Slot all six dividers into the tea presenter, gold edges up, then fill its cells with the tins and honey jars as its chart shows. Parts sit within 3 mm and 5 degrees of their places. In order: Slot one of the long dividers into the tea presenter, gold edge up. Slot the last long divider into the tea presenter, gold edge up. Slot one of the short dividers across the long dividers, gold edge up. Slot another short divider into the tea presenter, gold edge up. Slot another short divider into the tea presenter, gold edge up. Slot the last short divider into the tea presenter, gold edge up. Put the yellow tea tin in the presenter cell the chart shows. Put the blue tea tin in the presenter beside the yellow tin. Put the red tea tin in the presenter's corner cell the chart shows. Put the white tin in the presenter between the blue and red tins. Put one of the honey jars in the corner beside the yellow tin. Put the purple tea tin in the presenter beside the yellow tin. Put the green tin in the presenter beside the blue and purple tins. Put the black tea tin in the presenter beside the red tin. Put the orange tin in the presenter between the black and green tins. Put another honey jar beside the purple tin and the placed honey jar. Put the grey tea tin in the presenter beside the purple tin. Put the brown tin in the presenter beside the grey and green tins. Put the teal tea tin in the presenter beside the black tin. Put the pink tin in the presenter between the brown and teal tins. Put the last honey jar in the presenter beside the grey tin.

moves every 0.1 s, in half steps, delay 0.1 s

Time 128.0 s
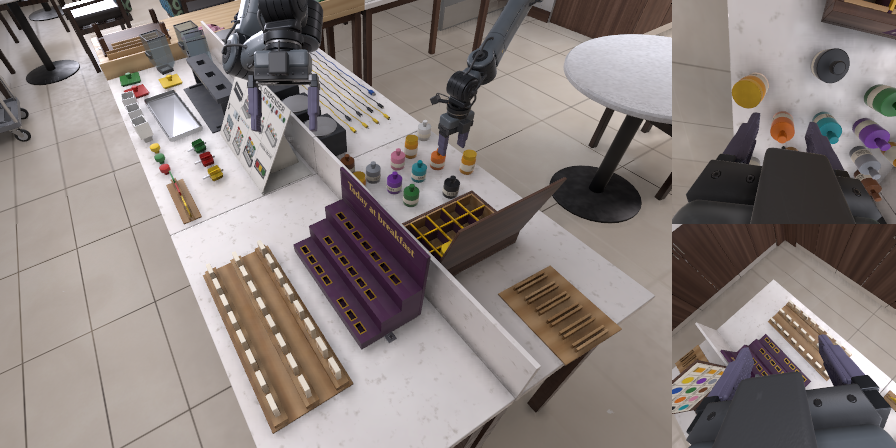C547 R473605408494576436400500510094e441612500 L583705519500600500412500453066e640603572

L476500602
L475500600
L477502599
L477504599
L478506594
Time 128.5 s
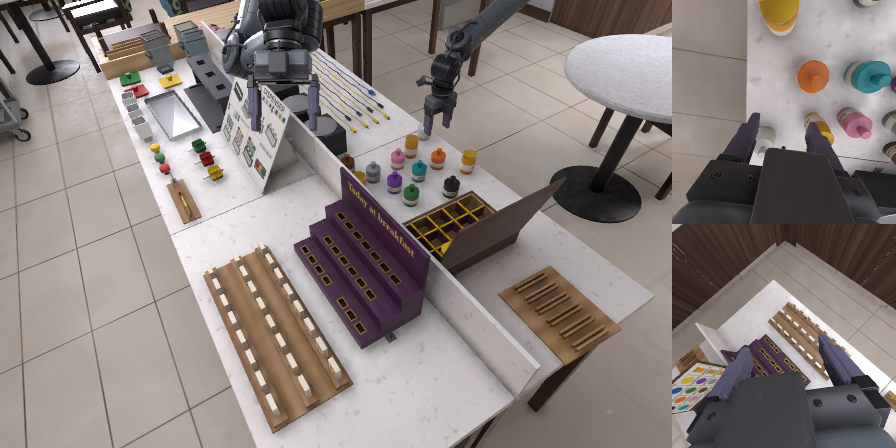C547 R473605408494576436400500510094e441612500 L577705547500600500412500453066e644599572

L479510584e476502526
L485514562e480504517
L488516539
L495510519
hold
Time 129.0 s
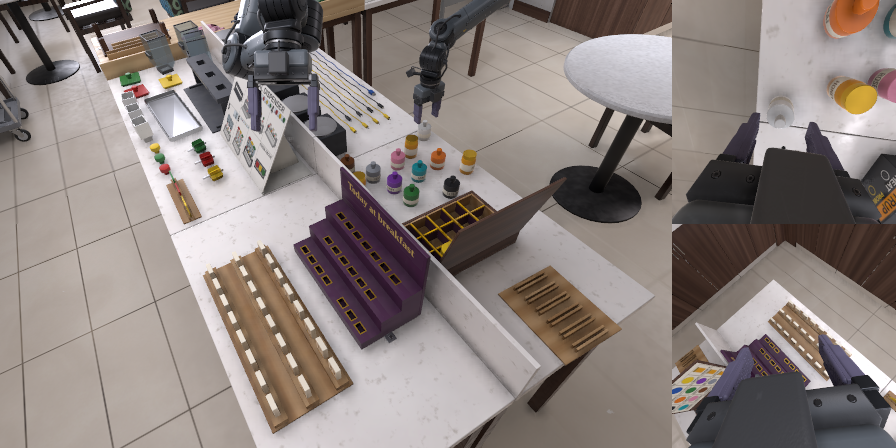C547 R473605408494576436400500510094e441612500 L572709567500600500412500453066e638599579

hold
hold
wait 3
L502502499
hold
hold
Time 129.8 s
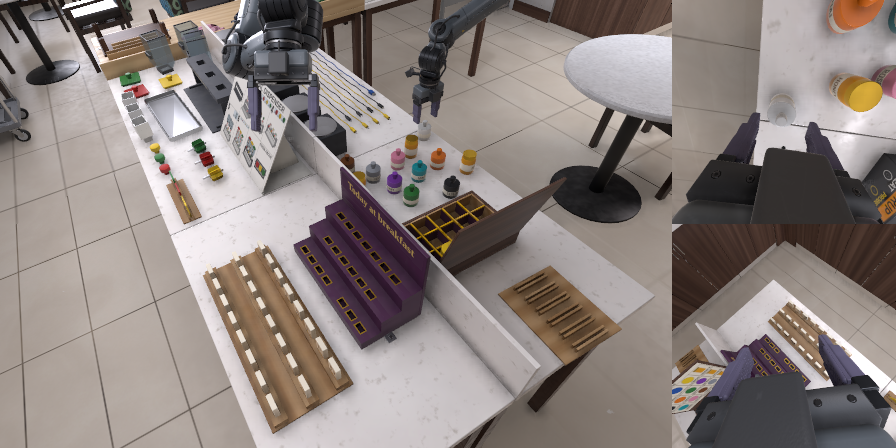C547 R473605408494576436400500510094e441612500 L572709567500600500412500453066e638599579

hold
L501518502500500500460
L502536503500500500460
L499532503500500500460
L499518503
